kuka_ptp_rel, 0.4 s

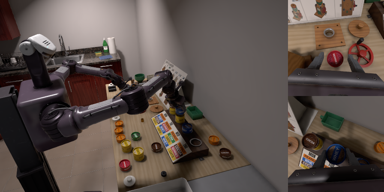R joints 104 23 -106 63 -58 3 -61, 729 -129 148, 48 13 -87, 26 -97 0, 55. L joints 101 65 -119 89 -30 7 -91, 639 319 59, 56 -33 -76, -50 -87 0, 71. Torso joints 699. Base. Camera 112 -890 735, 40 80 -45, 88 -48 -7

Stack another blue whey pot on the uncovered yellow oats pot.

R: PTP_REL {A1 -1.53, A2 0.04, A3 -0.31, A4 0.05, A5 1.42, A6 -0.90, A7 -0.08}
R: GRIP(50.2)
L: PTP_REL {A1 -3.23, A2 -1.26, A3 -0.39, A4 -1.72, A5 2.90, A6 -0.57, A7 -0.68}
